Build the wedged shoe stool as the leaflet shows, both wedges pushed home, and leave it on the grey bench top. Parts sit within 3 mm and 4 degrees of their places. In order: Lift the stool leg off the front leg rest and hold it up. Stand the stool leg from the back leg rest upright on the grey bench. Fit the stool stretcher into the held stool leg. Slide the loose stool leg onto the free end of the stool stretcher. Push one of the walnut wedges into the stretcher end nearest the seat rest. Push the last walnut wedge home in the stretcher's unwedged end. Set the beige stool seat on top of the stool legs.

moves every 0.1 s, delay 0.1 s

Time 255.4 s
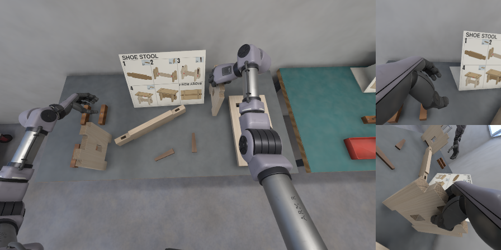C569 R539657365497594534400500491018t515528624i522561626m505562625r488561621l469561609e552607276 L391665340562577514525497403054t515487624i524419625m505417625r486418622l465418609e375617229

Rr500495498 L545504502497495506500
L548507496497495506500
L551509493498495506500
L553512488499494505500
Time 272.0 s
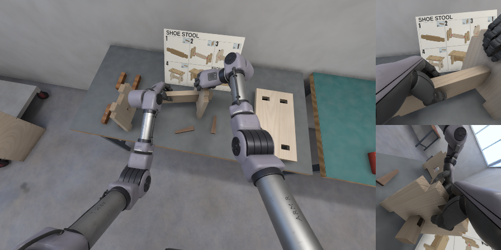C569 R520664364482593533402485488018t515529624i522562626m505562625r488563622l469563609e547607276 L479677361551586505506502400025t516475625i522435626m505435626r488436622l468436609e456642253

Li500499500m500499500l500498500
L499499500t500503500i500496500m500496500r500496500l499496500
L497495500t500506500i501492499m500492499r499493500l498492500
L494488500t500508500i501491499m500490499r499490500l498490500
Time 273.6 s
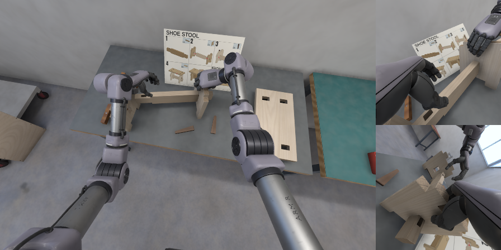C569 R520664364482593533402485488018t515529624i522562626m505562625r488563622l469563609e547607276 L460655357535594500463514408050t515486624i523420625m505421625r486421622l465420609e437640258

L484492493506517506500
L484491493507516506500
Rr499496499l501498500 L484491493507516506500
Rr499496499l501498500 L484492493507516506500
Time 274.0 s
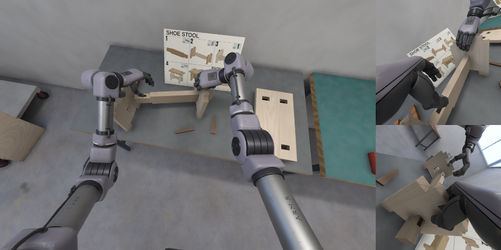C569 R520664364482593533402485488018t515529624i522562626m505562625r488563622l469563609e547607276 L453651353526596503441518421050t515486624i523420625m505421625r486421622l465420609e428638259

Rr499496499l501497499 L483490494507517506500
Rr499495498l501497499 L481488494507517506500
Rr499495498l501497499 L481487494507516506500
Rr499496499l501498500 L480487494507516506500
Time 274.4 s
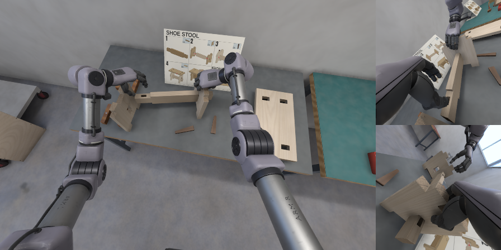C569 R520664364482593533402485488018t515529624i522562626m505562625r488562622l469562609e547607276 L445647351518598507423519440050t515486624i523420625m505421625r486421622l465420609e419635260

Rr499496499l501498500 L480488495507516506500
Rr499496499l501498500 L480488495507516506500
L481489495507516506500
L481491495507516506500
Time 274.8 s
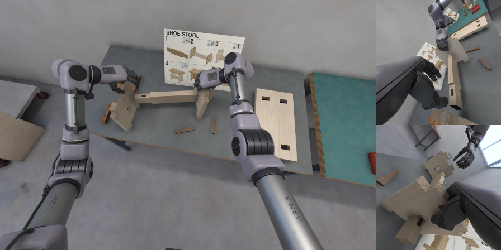C569 R520664364482593533402485487018t515529624i522562626m505562625r488563622l469562609e547607276 L437642349512598515409517461050t515486624i523420625m505421625r486421622l465420609e410630261

Rt503529489r499496499l502497499 L483494495507516506500
Rr499496499l502497499 L484497495507516506500
Rr499496499l502497499 L485501495507517506500
Rr499496499l501498500 L486505495507517506500
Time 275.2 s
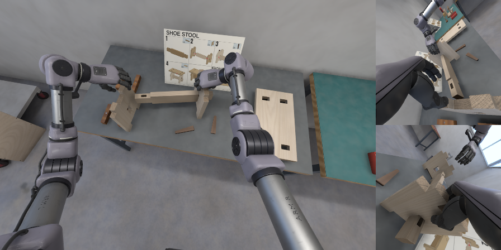C569 R520664364482593533402485487018t515529624i522562626m505562625r488562622l469562609e547607276 L429640347508597523402511485050t515486624i523420625m505421625r486421622l465420609e404626261

Rr499496499l501498500 L488509495506517505500
Rr499496499l501498500 L490512494506516505500
Rr499495498l502497499 L492514495506515505500
Rr499495498l502497499 L494514495505513504500
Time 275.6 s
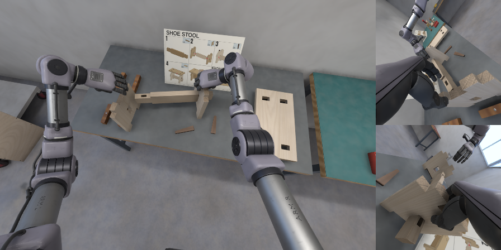C569 R520664364482593533402485487018t515529624i522562626m505562625r488562622l469562609e547607276 L424644345507595530401504510050t515486624i523420625m505421625r486421622l465420609e401625261

Rr499496499l502497499 L496510497503510502500
Ri499482493r499496499l502498499 L497507498501506502500
Rr499496499l502498500
Rr499496499l501498500
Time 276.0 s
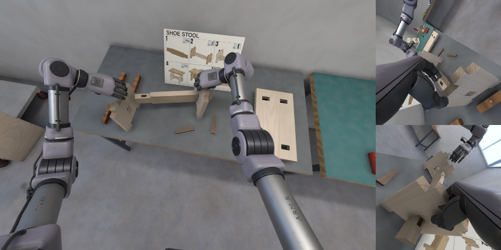C569 R520664364482593533402485487018t515529624i522562626m505562625r488562622l469562609e547607276 L422648344507594533402500522050t515486624i523420625m505421625r486421622l465420609e401625260

Rr499496499l501498500 L501500500
Rr499496499l502497499
Rm500490496r499495498l502497499
Rr499495498l502497499
Rr499496499l502498499 L501500500
Rr499496499l502498500 L501500499
Rr499496499l502498500
Rr499496499l502498500 L501500500
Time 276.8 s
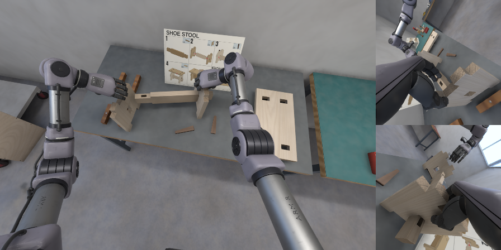C569 R520664364482593533402486487018t515529624i522562626m505562625r488563622l469562609e547607276 L423648343507594533402500522050t515486624i523420625m505421625r486421622l465420609e401625260

Rr499496499l502497499
Rr499496498l502496499 Lt500498500i500501500m500501500r500501500l501503500
Rr499495498l502497499 L500505500t500495500i500505500m500505500r500505500l501506500
Rr499496499l502497499 L500510500501500500500t500495500l501506500
Rr499497499l502497499 L501517501t500495500i500505500m500505500r500505500l501506500
